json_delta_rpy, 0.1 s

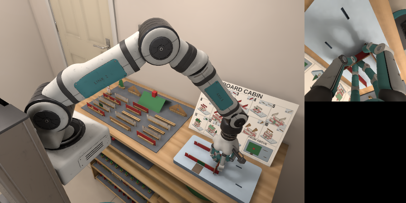R 460 -440 859, 0 1 -100, 8 100 1, 3, tips 0 -6 145, 41 -13 147, 7 9 146, -7 9 146, -41 -13 147. Base. Camera -161 -499 1577, 67 45 -59, 55 -84 -1

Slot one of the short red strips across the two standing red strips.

{"arm": {"grip": 0.10, "thumb": {"thumb_x": 0.0, "thumb_y": -0.9, "thumb_z": -0.2}}}
